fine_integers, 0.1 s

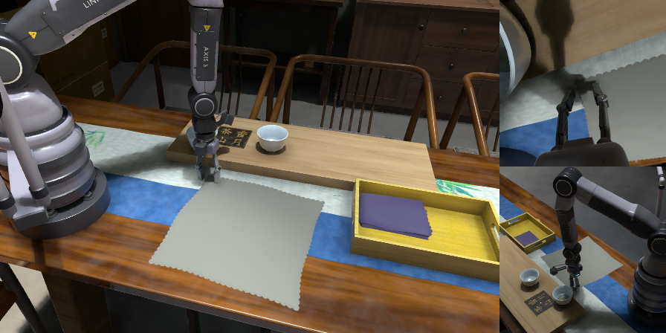R 323 -78 17, 2 -1 -100, 66 -75 2, 31. Camera 43 -725 561, 42 69 -59, 86 -51 2
32318,-7836,1724,29289,10944,171,3118

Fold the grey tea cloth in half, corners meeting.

32184,-7802,1330,29382,10973,132,0
